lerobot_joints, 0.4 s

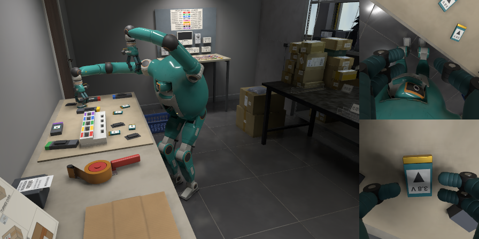R joints 76 82 -42 77 -92 95 96, 546 -473 38, 0 0 -100, -13 99 0, 44, tips 0 -31 130, 12 30 131, -12 30 131. L joints 152 41 -78 90 -50 98 -4, 370 -41 308, 0 0 -100, 0 -100 0, 38, tips 0 28 145, 12 -27 146, -12 -27 146. Torso joints 398. Base. Camera 1426 1285 637, -69 -62 -38, -66 75 -3
{"right_j1.pos": 76.0, "right_j2.pos": 81.7, "right_j3.pos": -42.3, "right_j4.pos": 76.7, "right_j5.pos": -92.5, "right_j6.pos": 94.9, "right_j7.pos": 95.8, "right_grip.pos": 35, "right_thumb_x.pos": 0.0, "right_thumb_y.pos": -31.0, "right_thumb_z.pos": 129.7, "right_index_x.pos": 11.5, "right_index_y.pos": 30.0, "right_index_z.pos": 131.1, "right_middle_x.pos": -11.5, "right_middle_y.pos": 30.2, "right_middle_z.pos": 130.9, "left_j1.pos": 152.0, "left_j2.pos": 40.9, "left_j3.pos": -78.4, "left_j4.pos": 90.0, "left_j5.pos": -50.4, "left_j6.pos": 97.9, "left_j7.pos": -4.1, "left_grip.pos": 30, "left_thumb_x.pos": 0.0, "left_thumb_y.pos": 28.1, "left_thumb_z.pos": 145.1, "left_index_x.pos": 11.5, "left_index_y.pos": -27.0, "left_index_z.pos": 146.2, "left_middle_x.pos": -11.5, "left_middle_y.pos": -27.0, "left_middle_z.pos": 146.2, "t1.pos": 398.5, "forward.pos": 0.0, "left.pos": 0.0, "turn_left.pos": 0.0}

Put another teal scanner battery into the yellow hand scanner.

{"right_j1.pos": 73.6, "right_j2.pos": 81.3, "right_j3.pos": -42.5, "right_j4.pos": 77.1, "right_j5.pos": -92.8, "right_j6.pos": 91.9, "right_j7.pos": 96.0, "right_grip.pos": 26, "right_thumb_x.pos": 0.0, "right_thumb_y.pos": -24.0, "right_thumb_z.pos": 129.7, "right_index_x.pos": 11.5, "right_index_y.pos": 25.0, "right_index_z.pos": 131.1, "right_middle_x.pos": -11.5, "right_middle_y.pos": 25.2, "right_middle_z.pos": 130.9, "left_j1.pos": 152.1, "left_j2.pos": 40.9, "left_j3.pos": -78.4, "left_j4.pos": 90.0, "left_j5.pos": -50.4, "left_j6.pos": 97.9, "left_j7.pos": -4.1, "left_grip.pos": 30, "left_thumb_x.pos": 0.0, "left_thumb_y.pos": 28.4, "left_thumb_z.pos": 145.2, "left_index_x.pos": 11.5, "left_index_y.pos": -27.1, "left_index_z.pos": 146.1, "left_middle_x.pos": -11.5, "left_middle_y.pos": -27.1, "left_middle_z.pos": 146.1, "t1.pos": 398.5, "forward.pos": 0.0, "left.pos": 0.0, "turn_left.pos": 0.0}
